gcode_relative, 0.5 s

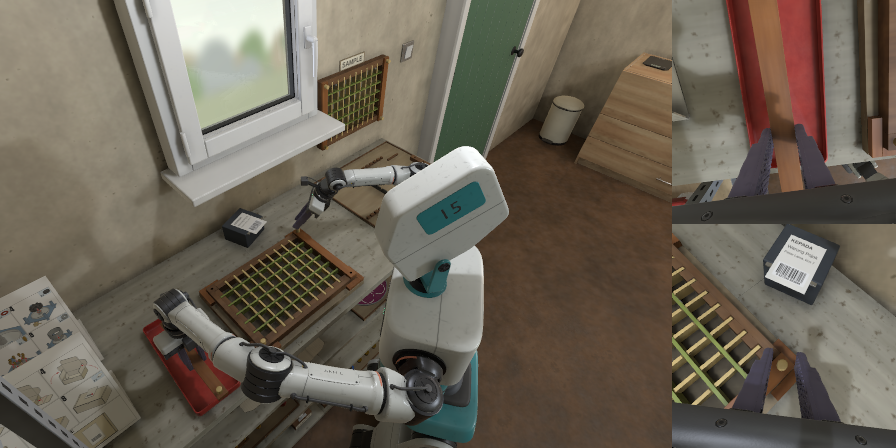R 533 -388 112, 53 7 -85, 14 -99 0, 30. L 620 208 111, 0 0 -100, -50 -87 0, 29. Base. Camera 136 623 1147, 17 -70 -69, -96 -26 2

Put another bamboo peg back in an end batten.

T1 G91 G1 X-6.7 Y73.6 Z52.0 A-0.3 B3.2 C-2.9 S33.8
T2 G91 G1 X0.0 Y0.0 Z0.0 A0.0 B0.0 C0.0 S0.4
